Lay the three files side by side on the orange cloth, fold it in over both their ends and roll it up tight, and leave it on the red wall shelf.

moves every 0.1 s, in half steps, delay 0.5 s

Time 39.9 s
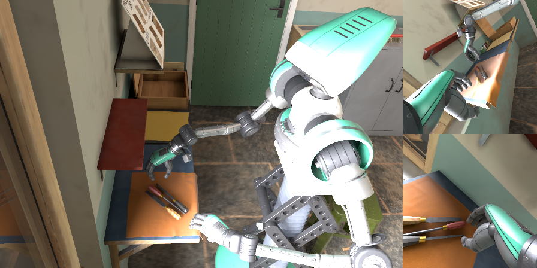C538 R474746497499600500401499483038t515521624i521573626m504573625r488574621l473576609e564713553 L520744433467588534562547437054t514488624i521419625m504418625r487418622l473415609e629700383

R469504532499526502500e482486492
R484502517t500499500e487490501
R493500506500504500500e491494505
R499500502e497498503
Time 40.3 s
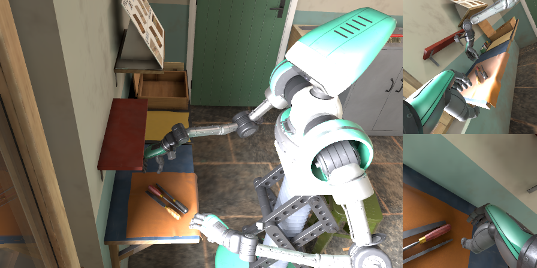C538 R465747505499600500400499509042t514518624i521575626m504576625r488576621l472578609e560711550 L520744433467588534562547437054t514488624i521419625m504418625r487418622l473415609e629700383

Re499500502
hold
hold
L516516504509500508500t501501500i500499500r500499500
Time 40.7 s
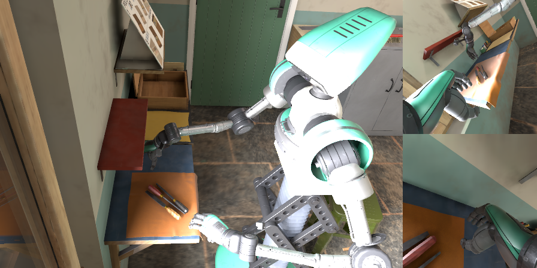C538 R458748512498600500404498527045t515517624i521577626m504577625r487577621l472580610e556708550 L520744433467588533562547437054t514488624i521419625m504418625r487418622l473415609e629700383

L529534508520500519500t501502500i500498500m500499500r500498500l500499500
L533544510525500524500
L523546512524500525500t500502500m500498500l500498500
L512550514524500525500i500499500l500499500
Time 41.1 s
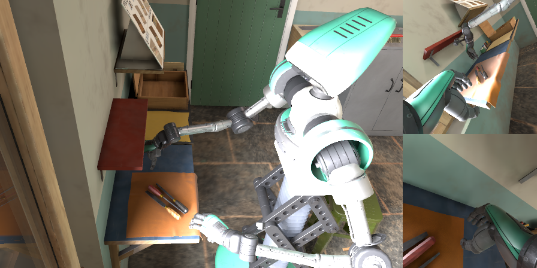C538 R458748513499600500404499527046t515517624i521578626m504577625r487577621l472580610e555708551 L520744433467588534562547437054t514488624i521419625m504418625r487418622l473415609e629700383

L503552514524500525500t500502500i500499500r500499500l500499500
L494552515524500525500t500501500
L489552515525500524500t500501500i500498500m500499500r500498500l500499500
L483548515523500523500t500501500
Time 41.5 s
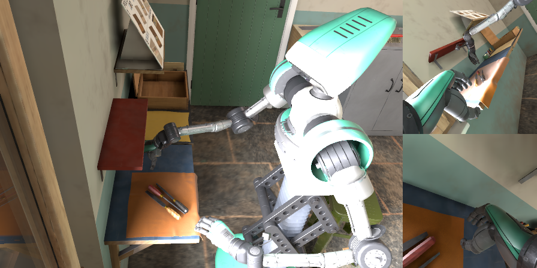C538 R458748512499600500404499527046t515517624i521578626m504577625r487577621l472580610e555708551 L525750435457578545555562444057t515489624i521417625m504417625r487416622l472414609e636706394

L478544517521500522500i500499500r500499500
L471526522513500514500
L468508530t500499500i500501500r500501500l500501500e464508509
L466498533t500499500e480502496
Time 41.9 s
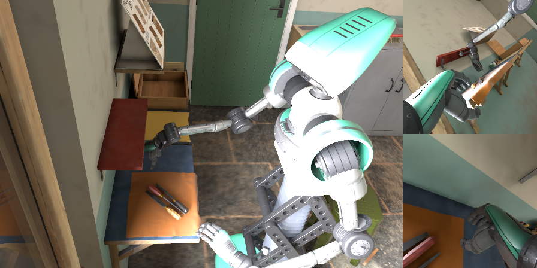C538 R458748512499600500404499527046t515517624i521578626m504577625r487577621l472580610e555708551 L525760439444559558541581458060t515491624i521416625m504416625r487415621l472413609e633715411

R499500497 L473496532t500497500i500503500m500503500r500503500l500503500e487500490
R489512491500506500500e486490492 L490484518t500495500i500505500m500505500r500505500l500505500e507498490
R477526484500510500500e474482485 L509472504t500495500i500505500m500507500r500505500
R478540486500512500500e480486481 L519468497t500495500i500505500r500505500l500504500
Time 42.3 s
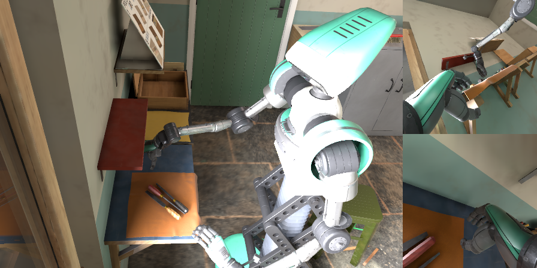C538 R458748512499600500404499527046t515517624i521578626m504577625r487577621l472580610e555708551 L519767443437543565530590469061t515491624i521415625m504415625r487414621l472412609e620721419

R488546493500510500500 L519474497t500494500i500507500m500506500r500507500l500507500
R496538498499508502500 L515484495t500490500i500505500r500505500l500505500
R499524502 L509494495t500489500i500506500m500506500r500507500l500506500
R499520502 L507500494t500490500i500510500m500510500l500505500
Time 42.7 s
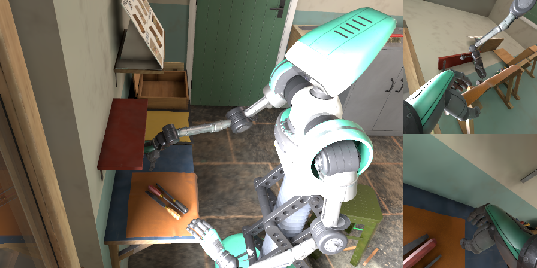C538 R457750511499600500405499530046t515517624i521578626m504577625r487577621l472580610e554707550 L515765448437544564531590468054t515488624i521419625m504419625r487418622l472417609e617721418

R500520500 L504502495t500496499i500504500m500502500r500506500l500506500
L503502497t500501500i500501500m500500501r500502500l500501500
L501500498t500499500i500503500m500503500r500505500l500504500
Lt500492498i500506499m500504499r500506500l500506500
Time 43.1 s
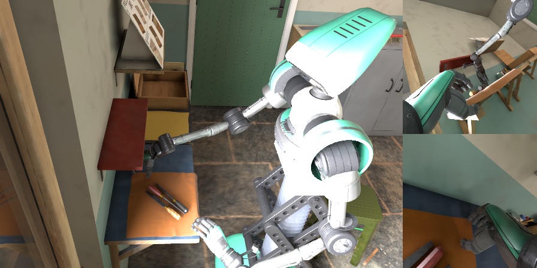C538 R454758510498600500407498536046t515517624i521578626m504577625r487577621l472580609e551705546 L519760448437544564531590468039t515480624i521425625m504425625r487425622l472423609e623719417

Lt500500501i500502500m500502500r500502500l500502500
Lt500498500i500504500m500504500r500505500l500505500
Lt500500501r500505500l500506500
Rt501499501 Lt500496500i500504500m500505500l500506500
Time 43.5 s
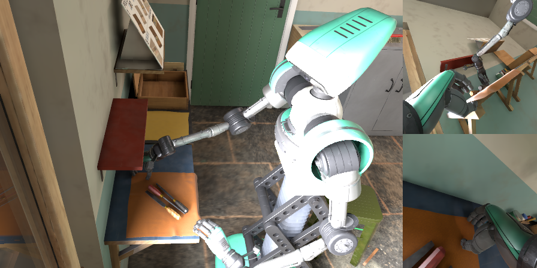C538 R454760510498600500407498536045t514517624i521578626m504577625r487577621l472580609e551705545 L520760447437544564531590468029t515474624i521431625m504429625r487431622l472428609e624719417

Li500505500m500505500r500505500l501506500
Rt502499501 Lt500496500m500505500r500505500l501506500
Rt502499500 Lt500496500i500505500m500505500r500505500l500506500
Lt500496500i500505500m500505500r500505500l500506500
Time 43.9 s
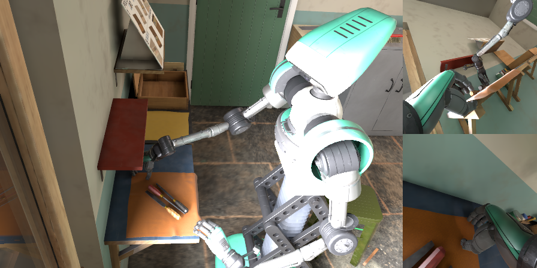C538 R454760510498600500407498536045t514517624i521578626m504577625r487577621l472580609e551705545 L520760447437544564531590468022t515472624i521436625m504434625r487436622l472434609e624719417

Lt500496500i500505500m500505500r500505500l500506500
Lt500496500i500505500m500505500r500506500l500506500
Rt502499500 Lt500496500i500505500m500505500r500506500l500505500
Lt499496500i500505500m500505500r500505500
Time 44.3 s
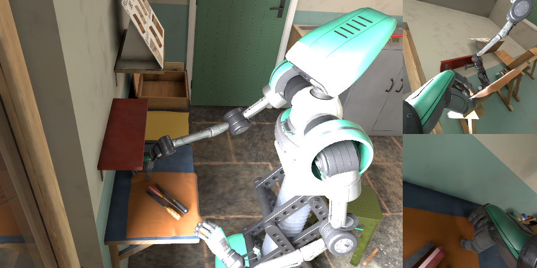C538 R454760510498600500407498536045t514517625i521578626m504577625r487577621l472580609e551705545 L520760447437544564531590468011t515467624i521441625m504441625r487443622l473442609e624719417

Rt502498500 Lt499496500i500506499m500505500
Lt500495500m500505500
Lt500493500
Rt503499501 Lt501492498i499505499m500502499
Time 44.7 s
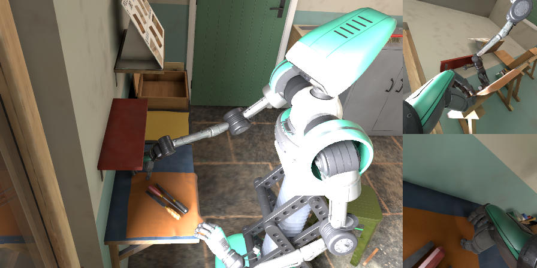C538 R454760510498600500407498536046t514517624i521578626m504577625r487577621l472580609e551705545 L520760447437544564531590468001t516462624i521447626m504447625r487449622l472449610e624719417

Lt502480492i498511495m501506496
Rt501502501i500496500m500496500r500497500l500498500 Lt504470486i497518492m501510495
Rt500505500i500494500m500495500r500495500l500496500 Lt505467484i498520491m501511494
R500508500i500494500m500495500
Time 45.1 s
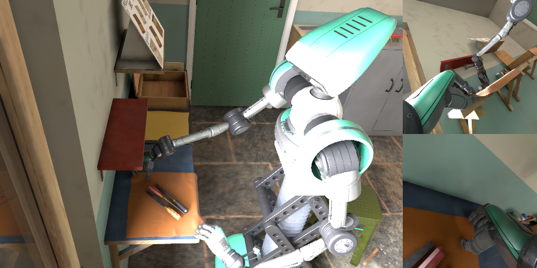C538 R454760510498600500407498536046t515516624i521578626m504577625r487577621l472580609e551705545 L520760447437544564530590468000t515462625i522450626m504451626r487452622l472451610e624719417

Rt500506500i500494500m500495500r500496500l500496500 Li497519491
Ri500494500m500495500r500496500l500496500
Ri500494500m500495500r500496500l500496500
Rt501507500i500494500m500495500r500496500l500496500
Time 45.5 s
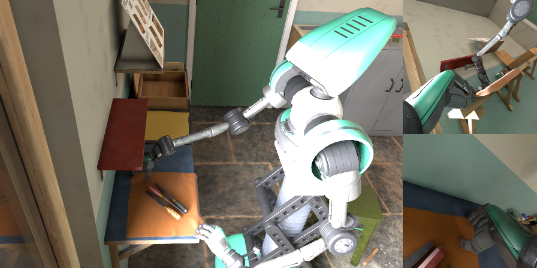C538 R454760510498600500407498536043t515517625i521576626m504575625r487576621l472579609e551705545 L520760447437544564530590468000t514460625i522450626m504451626r487452622l472451610e624719417

Rt501507500i500494500m500495500r500496500l500495500
Rt501508500i500493500m500494500r500496500l500495500
Rt501508500i500493500m500494500r500496500l500495500
Rt501509499i500493499m500494499r500496500l500494500
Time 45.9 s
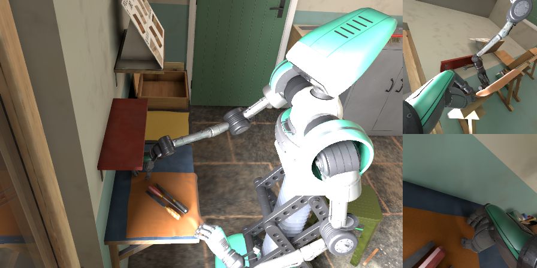C538 R454760510498600500407498536034t514519625i521568626m504569625r487570621l472574609e551705545 L520760447437544564530590468000t514460625i521450626m504452626r487453622l472451610e624719417

Rt501509499i500493500m500494500r500496500l500494500
Rt500509499i500494500m500495500r500496500l500494500
Rt500508499i500494499m500495500r500496500l500494500
Rt500507499i500493498m500494499r500496500l501494500
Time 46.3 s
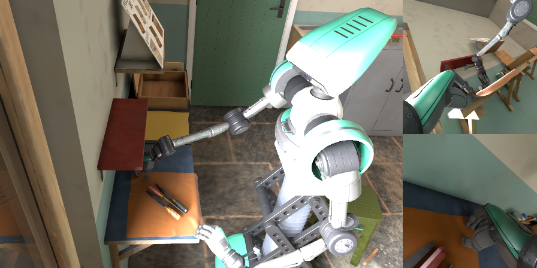C538 R454760510498600500407499536023t514523625i521560626m504562626r487565621l472568610e551705545 L520760447437544564530590468000t514460625i521450626m504452626r487453622l472451610e624719417

Rt500507500m500495500r500496500l501494500
Rt500506500m500495500r500496500l500494500
Rt500507500m500495500r500496500l500494500
Rt500509499r500496500l500494499
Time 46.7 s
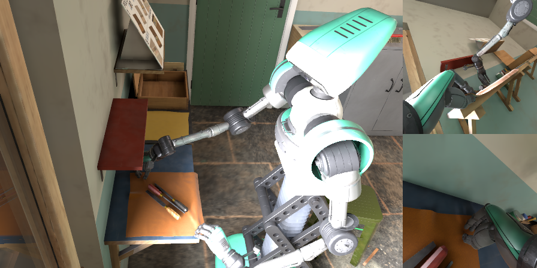C538 R454760510498600500407498536009t515530625i521553626m504555626r487561621l472561610e551705545 L520760447437544564530590468000t514460625i521450626m504452626r487453622l472451610e624719417

Rt500509499r500495500
Rt500510499r500495500
Rt500510499r500495500
Ri500499500r500496500
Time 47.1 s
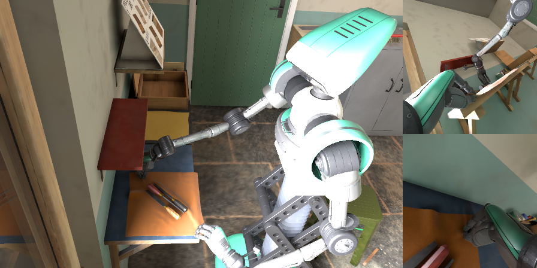C538 R454760510498600500407498536000t515534625i521547624m504549625r487556621l472553610e551705545 L520760447437544564530590468000t514460625i521450626m504452626r487453622l472451610e624719417

Rt501517494i499494498m501497499
Rt503529488i498486494m501494497
Rt504536483i498482491m501492495
Rt504534484
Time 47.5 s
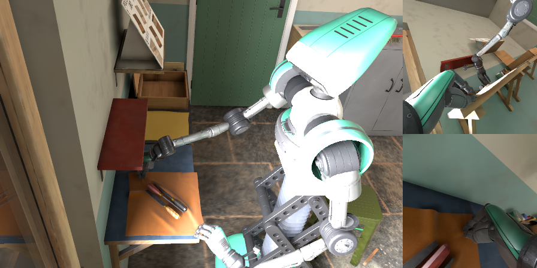C538 R454760510498600500407498536000t515538626i521548625m504546625r487550621l472549609e551705545 L520760447437544564530590468000t514460625i521450626m504452626r487453622l472451610e624719417

hold
hold
hold
R501502503 L497496501
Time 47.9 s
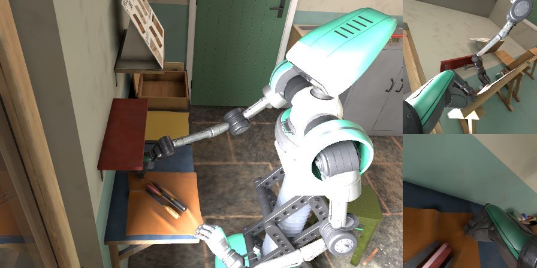C538 R454760510498600500407498536000t514543625i522549625m504546625r487547621l472549609e551705545 L520760447437544564530590468000t514460625i521450626m504452626r487453622l472451610e624719417

R504488500 L490480502
R509474495t505529486i498480491 L487466505
R510464491 L490470504
R511468494 L497486503
R506478496
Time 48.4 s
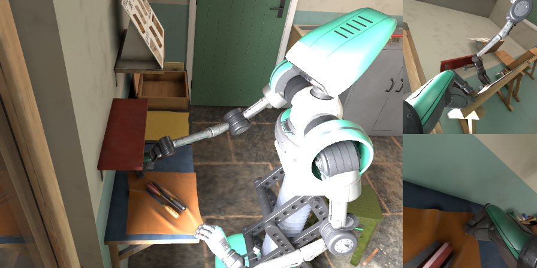C538 R454760510498600500407498536000t513546624i521551626m503546625r487547621l472549609e551706545 L520760447437544564530590468000t514460625i521450626m504452626r487453622l472451610e624719417

Rt502496501i499500500m501504501r500504500l500504500
R501498498
Rt501497500
R500500500
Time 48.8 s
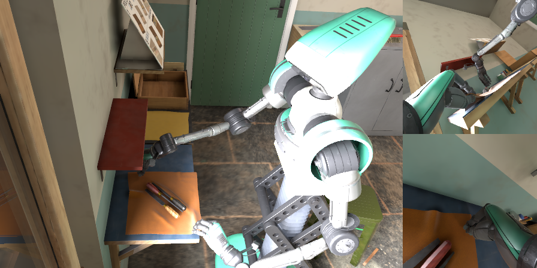C538 R456755509498600500407498536000t513547624i522551626m503546625r487547621l472549609e552706546 L517755448437544564531590468000t514460625i521450626m504452626r487453622l472451610e625719416

hold
Rt501502499i499498499
hold
Rt501503499
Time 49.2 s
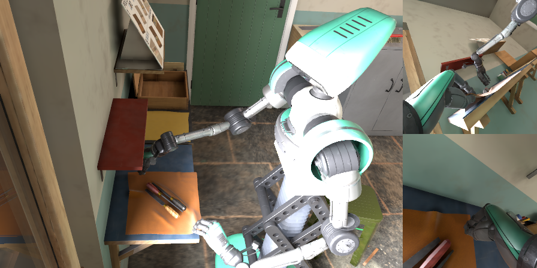C538 R457753508498600500407498536000t515543625i522552626m503548625r487550621l472552609e552706546 L518755448437544564531590468000t514460625i521450626m504452626r487453622l472451610e625719416

Rt501504499i500497499m501500499
hold
Rt501504499
Rt501504499
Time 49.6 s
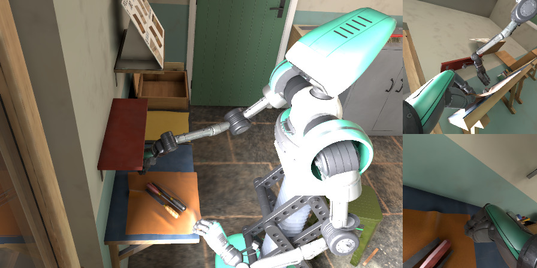C538 R456753508498600500407498536000t514542625i521551626m504550626r487551621l472552609e552706546 L518755448437544564531590468000t514460625i521450626m504452626r487453622l472451610e625719416

hold
hold
Ri500498499
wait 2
Rt501503498
hold
Rt501504498
Rt500503499l500501501
Rt500496501i500504501m499506501r500507501l499507501
Rt500482501i501515501m499515501r500517501l499517502
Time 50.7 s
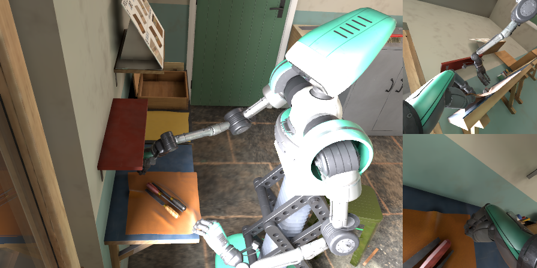C538 R456753508498600500407498536000t514543624i522552626m504550625r487551621l472552609e552706546 L518755448437544564531590468000t514460625i521450626m504452626r487453622l472451610e625719416

Rt500474500i502524500m500525500r500521501l500523500
Rt500477500i499519500m500520500r500520499l501519499
Ri499514499
Rm500505500l501505499
Rt501499500i499502499
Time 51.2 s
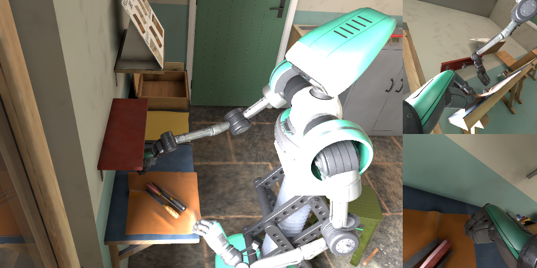C538 R456753508498600500407498536000t514541624i522554626m504553625r487554622l472556610e552706546 L518755448437544564531590468000t514460625i521450626m504452626r487453622l472451610e625719416

hold
hold
R497500501
R485502505501500498500
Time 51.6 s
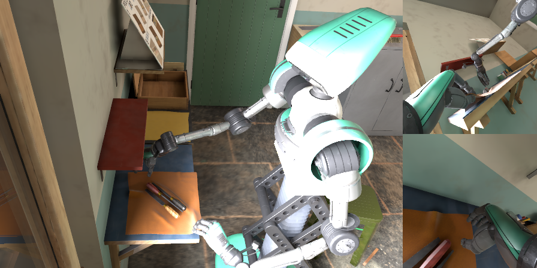C538 R456753508498600500407498536044t514516624i522576626m504575625r487576621l472578609e552706546 L518755448437544564531590468000t514460625i521450626m504452626r487453622l472451610e625719416

R471504507500500496500
R468514508498500495500
R475524507
R487526505499500497500
R496520500
R500516500
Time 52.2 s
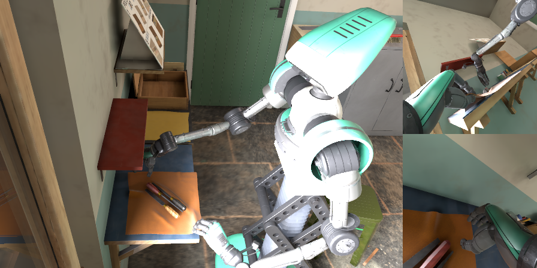C538 R455754509499600500407498536046t515516624i521577625m504577625r487577621l473579609e551705546 L518755448437544564531590468000t514460625i521450626m504452626r487453622l472451610e625719416

R500516500
hold
R502506501
hold
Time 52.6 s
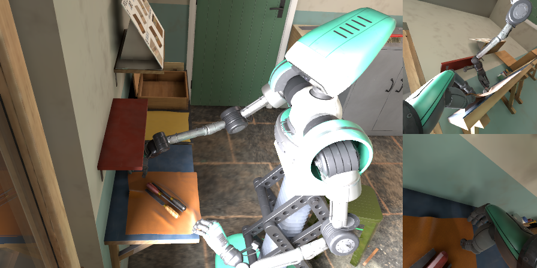C538 R450758510502600499407502536046t515516624i521577625m504577625r487577621l473579609e548702543 L517755448437544564531590468000t514460625i521450626m504452626r487453622l472451610e625719416

Rm500501501
hold
R502506501500500500500m500502501
R503506499501500503500t500503500i500498500m500498500r500497500l500497500
